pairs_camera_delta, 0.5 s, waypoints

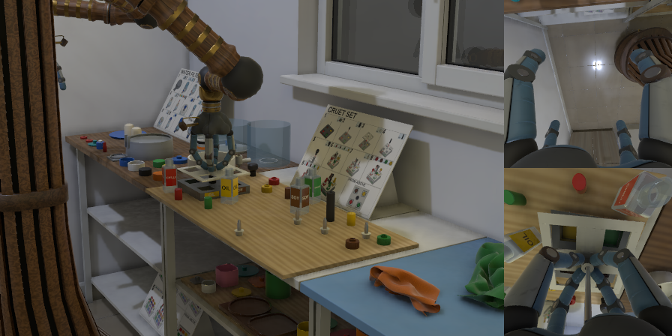R -127 -7 2424, 0 97 25, 12 -25 96, 23, tips 0 -23 175, 19 0 174, 0 20 174, -20 0 174. L -771 -300 2699, 0 97 25, 94 9 -32, 195, tips 0 110 179, 110 0 179, 0 -110 179, -110 0 179. Base. Camera 698, 0 -97 -25

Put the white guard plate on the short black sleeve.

R: position x=+0 y=-68 z=-18 rotation rx=+0.1 ry=-0.6 rz=-0.2 grip=-1 thumb thumb_x=+0 thumb_y=+0 thumb_z=+2 index index_x=-1 index_y=+1 index_z=+0 middle middle_x=+0 middle_y=+0 middle_z=+1 ring ring_x=+1 ring_y=+0 ring_z=+1 | L: position x=+0 y=+0 z=-1 | base forward=+0 left=+0 turn_left=+0.0
